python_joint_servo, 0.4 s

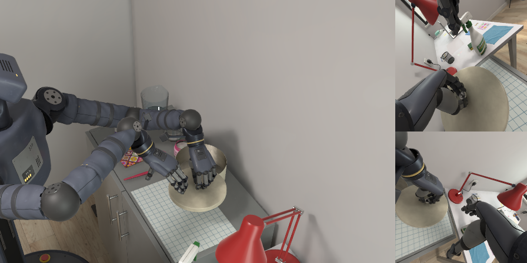R joints 110 7 -93 90 -107 85 -96, 546 74 1063, 0 0 -100, 100 0 0, 96, tips 15 -12 123, 21 106 124, 4 106 125, -13 107 122, -28 104 102. L joints 57 35 -34 86 70 -84 -19, 617 198 953, 1 -1 -100, -64 77 -1, 13, tips 14 -31 124, 22 -59 125, 4 -58 125, -12 -53 122, -28 -55 109. Torso joints 640. Camera 897 -962 2169, -19 75 -64, 96 27 3
right.servo_j([1.917, 0.123, -1.615, 1.566, -1.868, 1.490, -1.681])
right.gripper.move(0.096)
right.move_thumb(0.015, -0.012, 0.123)
right.move_index(0.021, 0.106, 0.124)
right.move_middle(0.004, 0.106, 0.125)
right.move_ring(-0.013, 0.107, 0.122)
right.move_little(-0.028, 0.104, 0.102)
left.servo_j([0.996, 0.615, -0.590, 1.508, 1.217, -1.469, -0.325])
left.gripper.move(0.013)
left.move_thumb(0.014, -0.031, 0.124)
left.move_index(0.022, -0.059, 0.125)
left.move_middle(0.004, -0.058, 0.125)
left.move_ring(-0.012, -0.053, 0.122)
left.move_little(-0.028, -0.055, 0.109)
torso.move(0.640)

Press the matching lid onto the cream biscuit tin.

left.servo_j([0.932, 0.776, -0.490, 1.492, 1.340, -1.495, -0.479])
left.gripper.move(0.000)
left.move_thumb(0.015, -0.041, 0.121)
left.move_index(0.020, -0.053, 0.124)
left.move_middle(0.004, -0.056, 0.125)
